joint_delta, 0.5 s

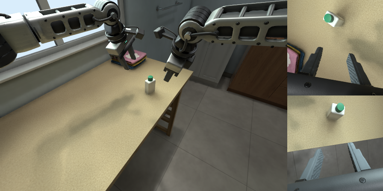R joints 108 14 -107 83 -91 61 -6, 560 8 204, 43 18 -89, 89 -26 37, 50. L joints 97 35 -92 73 -90 72 -69, 612 182 202, 34 -17 -93, -89 27 -37, 50. Torso joints 391. Base. Head 12 42. Camera 123 17 471, 73 15 -67, 21 -98 0

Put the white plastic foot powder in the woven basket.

R498497500497500500500500 L500502500502500499500500 B514500487 E499500
